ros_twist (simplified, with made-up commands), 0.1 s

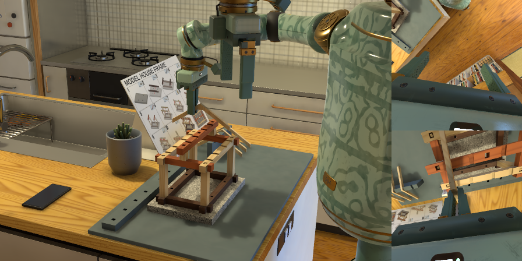R 354 -457 246, 0 -1 -100, 58 81 -1, 7. L 399 116 482, 0 0 -100, 0 100 0, 110. Base. Camera 662 1005 732, -20 -92 -34, -98 21 1

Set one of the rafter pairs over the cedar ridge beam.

right_twist: {linear: {x: 0.099, y: 0.215, z: -0.011}, angular: {x: 0.00, y: 0.00, z: 0.00}}
right_gripper: {position: 0.000}
left_twist: {linear: {x: 0.000, y: 0.000, z: 0.000}, angular: {x: 0.00, y: 0.00, z: 0.00}}
left_gripper: {position: 0.110}
cmd_vel: {linear: {x: 0.000, y: 0.000}, angular: {z: 0.00}}
